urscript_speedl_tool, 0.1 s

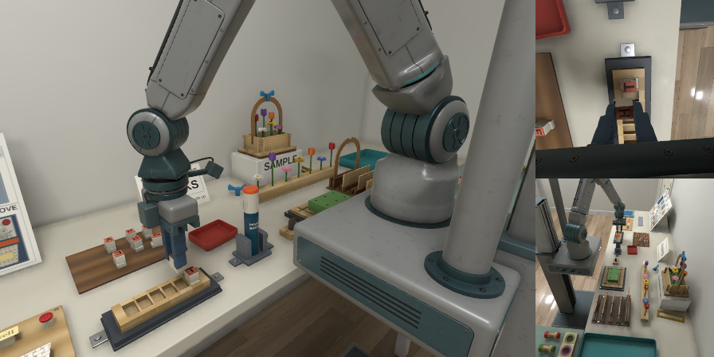R -164 301 427, -1 100 1, 69 1 -72, 21. Base. Camera 385, 0 34 94, 100 0 0

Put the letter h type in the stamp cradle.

speedl(in_tool([0.002, 0.008, 0.015, 0.00, 0.00, 0.00]), a=5)
rq_move(215)
set_base([0.000, 0.000, 0.00])
